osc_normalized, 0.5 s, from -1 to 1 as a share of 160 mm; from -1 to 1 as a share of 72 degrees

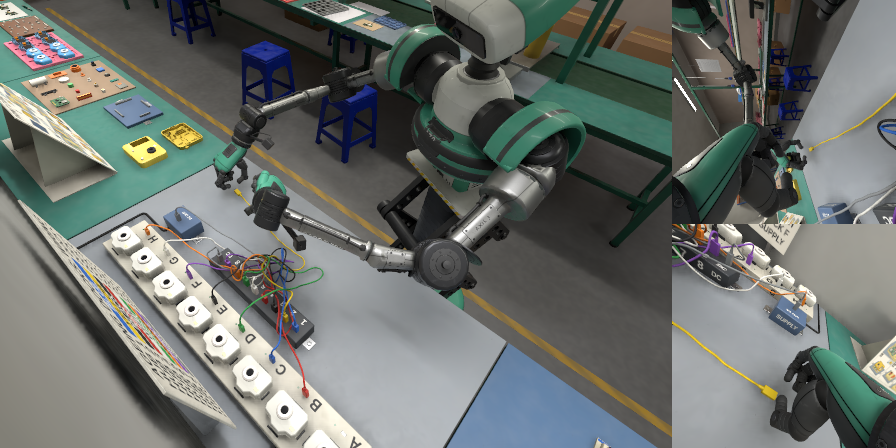R 572 -295 27, -1 0 -100, 95 30 -1, 11, tips 17 28 106, 18 65 108, 6 43 74, -10 40 66, -22 39 60. L 552 -65 164, 45 -60 -67, 79 62 -2, 13, tips 17 -27 107, 18 -66 108, 6 -44 74, -10 -40 66, -21 -39 60. Base. Camera 658 577 796, -31 -59 -74, -91 40 6

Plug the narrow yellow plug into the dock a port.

[-0.004, -0.009, -0.181, 0.000, 0.000, 0.000, 0.78, 0.000, 0.000, 0.000, 0.000, 0.000, 0.000, 0.000, 0.000, 0.000, 0.000, 0.000, 0.000, 0.000, 0.000, 0.000, 0.000, 0.000, 0.000, 0.000, 0.000, 0.000, 0.72, 0.000, 0.000, 0.000, 0.000, 0.000, 0.000, 0.000, 0.000, 0.000, 0.000, 0.000, 0.000, 0.000, 0.000, 0.000, 0.000, 0.000, 0.000]
